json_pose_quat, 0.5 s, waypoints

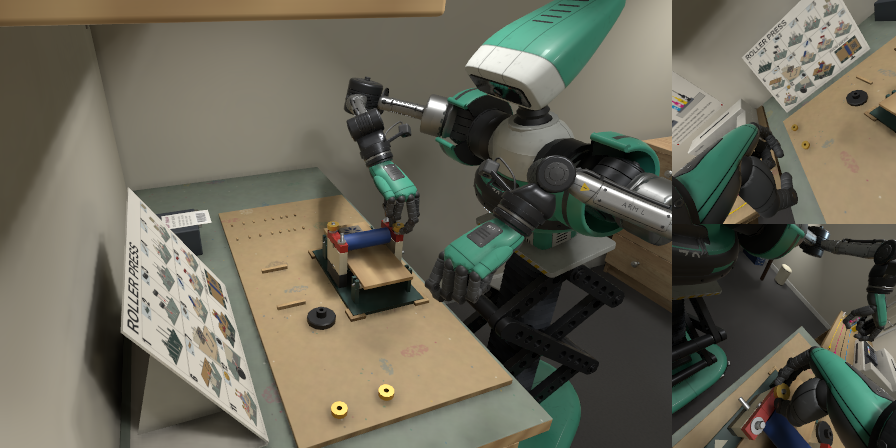R 390 1 946, -1 -1 -100, -29 96 -1, 15, tips 11 32 124, 24 59 125, 8 64 126, -10 43 56, -22 42 50. L 456 311 985, 1 0 -100, -100 0 -1, 12, tips 17 -28 107, 17 -66 108, 7 -43 74, -10 -40 66, -21 -39 59. Base. Camera 831 767 1415, -32 -82 -47, -93 36 1
{"right": {"position": [0.390, 0.001, 0.946], "rotation": [0.005, 0.146, -0.989, 0.004], "gripper": 0.015, "thumb": [0.011, 0.032, 0.124], "index": [0.024, 0.059, 0.125], "middle": [0.008, 0.064, 0.126], "ring": [-0.010, 0.043, 0.056], "little": [-0.022, 0.042, 0.050]}, "left": {"position": [0.456, 0.311, 0.985], "rotation": [0.002, -0.709, 0.706, -0.004], "gripper": 0.012, "thumb": [0.017, -0.028, 0.107], "index": [0.017, -0.066, 0.108], "middle": [0.007, -0.043, 0.074], "ring": [-0.010, -0.040, 0.066], "little": [-0.021, -0.039, 0.059]}, "base": [0.000, 0.000, 0.000]}

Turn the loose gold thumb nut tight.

{"right": {"position": [0.391, 0.002, 0.945], "rotation": [0.001, -0.180, -0.984, 0.003], "gripper": 0.000, "thumb": [0.021, 0.064, 0.110], "index": [0.021, 0.046, 0.119], "middle": [0.005, 0.046, 0.118], "ring": [-0.011, 0.044, 0.055], "little": [-0.021, 0.041, 0.052]}, "left": {"position": [0.457, 0.311, 0.984], "gripper": 0.013, "ring": [-0.010, -0.040, 0.065], "little": [-0.020, -0.039, 0.059]}}
